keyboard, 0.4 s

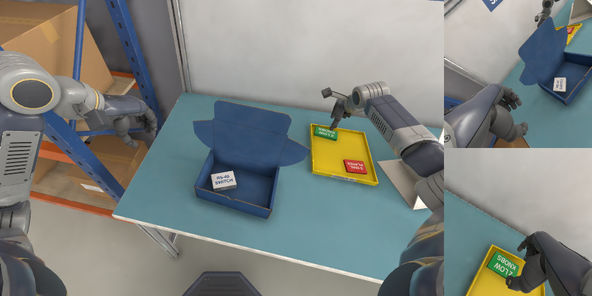R 439 548 565, 0 100 0, 37 0 93, 37, tips 15 11 124, 15 83 126, 6 44 75, -10 40 66, -21 39 59. L -197 365 323, 0 100 0, -57 0 -82, 36, tips 15 -21 124, 21 -73 125, 4 -72 125, -13 -73 121, -27 -74 109. Base. Head 0 52. Camera 1535, 0 79 62, 100 0 0

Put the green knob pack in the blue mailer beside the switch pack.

R> f32 e1
